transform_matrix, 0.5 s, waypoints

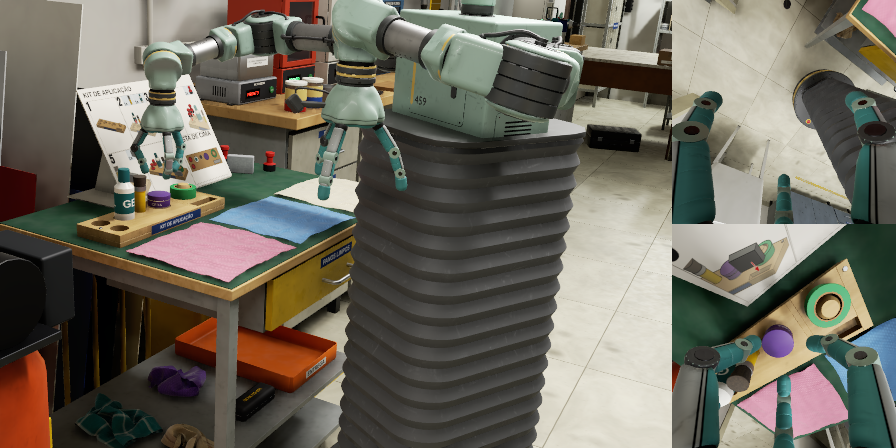R 445 -526 913, 0 0 -100, -80 60 0, 58, tips 0 -38 147, 32 18 146, -32 18 146. L 417 176 1065, 0 0 -100, 0 -100 0, 142, tips 0 82 147, 71 -41 147, -71 -41 147. Base. Camera 1109 1166 1382, -54 -79 -31, -84 54 6
right matrix: -0.598 -0.802 0.003 0.445 -0.802 0.598 -0.001 -0.526 -0.001 -0.003 -1.000 0.913; gripper: 0.058; thumb: 0.000 -0.038 0.147; index: 0.032 0.018 0.146; middle: -0.032 0.018 0.146
left matrix: 1.000 0.001 -0.003 0.417 0.001 -1.000 0.000 0.176 -0.003 0.000 -1.000 1.065; gripper: 0.142; thumb: 0.000 0.082 0.147; index: 0.071 -0.041 0.147; middle: -0.071 -0.041 0.147
base: 0.000 0.000 0.000

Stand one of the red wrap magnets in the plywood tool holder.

right matrix: -0.502 -0.865 -0.001 0.277 -0.865 0.502 0.000 -0.637 0.001 0.001 -1.000 0.921; gripper: 0.060; index: 0.033 0.019 0.146; middle: -0.033 0.019 0.147
left matrix: 1.000 0.001 -0.002 0.417 0.001 -1.000 0.001 0.176 -0.002 -0.001 -1.000 1.065
